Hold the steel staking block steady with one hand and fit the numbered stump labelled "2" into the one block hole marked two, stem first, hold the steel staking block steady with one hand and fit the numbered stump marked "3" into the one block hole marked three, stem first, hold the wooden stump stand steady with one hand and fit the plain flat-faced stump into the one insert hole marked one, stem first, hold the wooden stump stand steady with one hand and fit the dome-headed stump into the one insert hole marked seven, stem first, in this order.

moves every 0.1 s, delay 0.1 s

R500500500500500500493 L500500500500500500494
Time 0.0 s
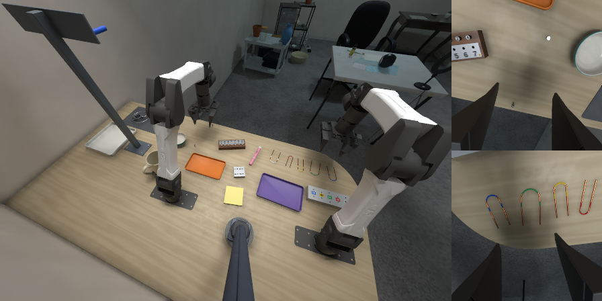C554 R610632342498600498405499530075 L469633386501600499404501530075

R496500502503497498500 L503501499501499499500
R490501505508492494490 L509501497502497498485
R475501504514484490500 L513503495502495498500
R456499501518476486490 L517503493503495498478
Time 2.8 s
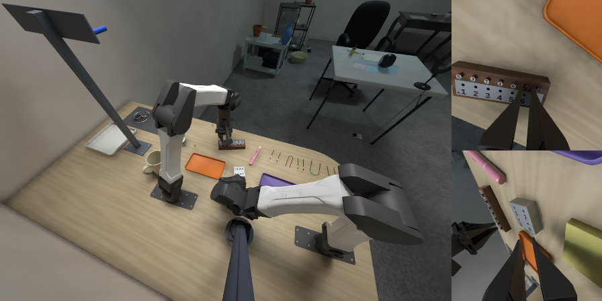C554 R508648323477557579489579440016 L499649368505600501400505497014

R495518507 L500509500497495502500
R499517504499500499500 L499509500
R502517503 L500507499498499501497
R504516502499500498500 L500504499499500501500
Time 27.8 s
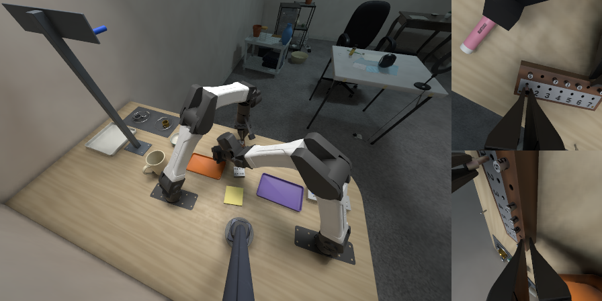C554 R495651366452561563513576436010 L520648374505600500400505496006

R512529489491500493497 L498511499
hold
hold
hold
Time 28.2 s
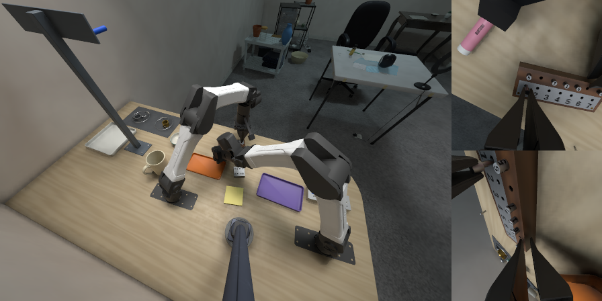C554 R495651366453562563514575436011 L520649374504600500400504496006

hold
L499501501501496501500
L500494503502493500500
hold
L499498502501497501500
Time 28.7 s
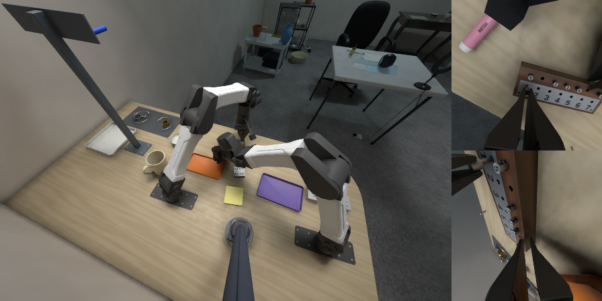C554 R495651366453562563514575436011 L520649374504600500401504490006

L499502502
L498505501500499502500
L497508500499499502500
L497510499498499503500
hold
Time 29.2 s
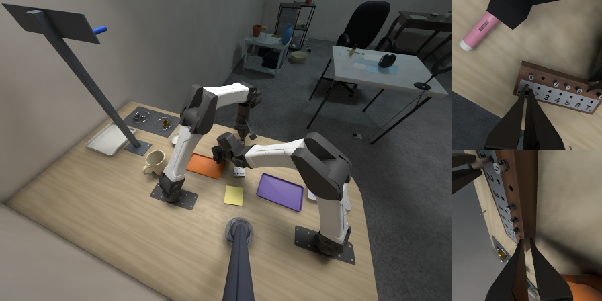C554 R495651366453562563514575436011 L520649374504600500401504490006

hold
hold
L498507501499500499509
L498507502499500497500
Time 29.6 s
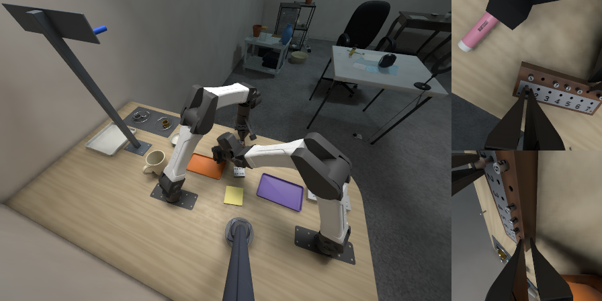C554 R495651366453562563514575436011 L520650374504600500401504490006

L496512501498500499500
L493513500499500502500
L493512500499500503500
L493512500499500503500
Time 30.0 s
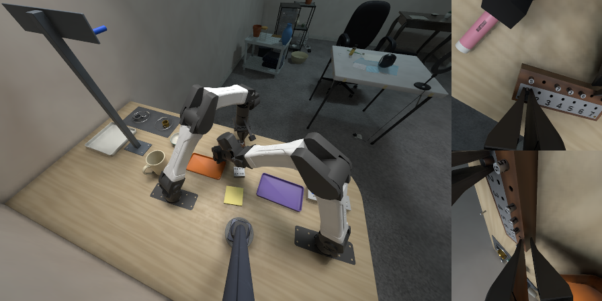C554 R495651366453562563514575436011 L520652374506600499401505489006

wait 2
L497506499499500502510
L499503498500500501507
L499502500500500501500
hold
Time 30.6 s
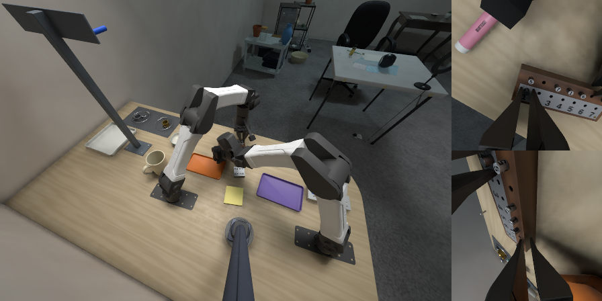C554 R495651366453562563514575436011 L520652374506600498401505490013

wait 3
R504516493496500497507 L499490500500500500500
R499504497499500500500 L498480501501500500504
R499502499499500500500 L491476511503500500500
R500503497 L481478523506499500500
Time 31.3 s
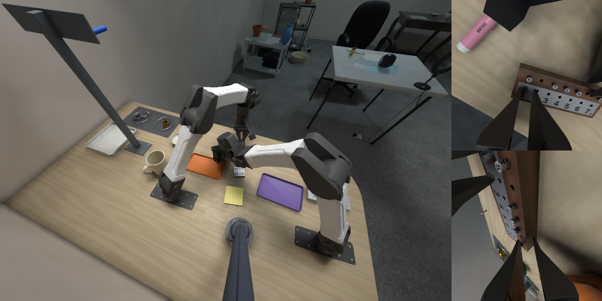C554 R494651366452561563513576437018 L519648374504600498401504490017

R502498492498500498500 L470485534509498500500
R505491486495502499500 L462490539510497500500
R512486481485511506497 L457493542510496500500
R517482480476520515500 L455495541509496500500
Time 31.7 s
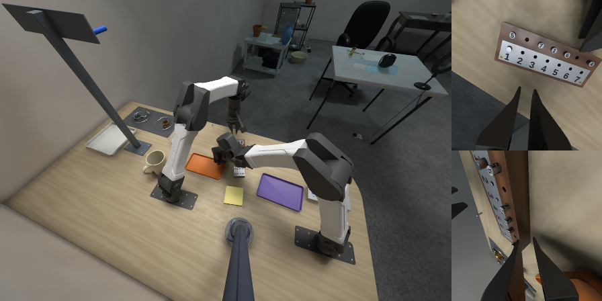C554 R498651362456567559509569428015 L506646389504600508401505486017

R516480484474523519500 L458498540508496500500
R518479492476523519500 L461500539507496501500
R519482498478523518500 L466500535506496501500
R519486501478523517500 L471501531505496501500
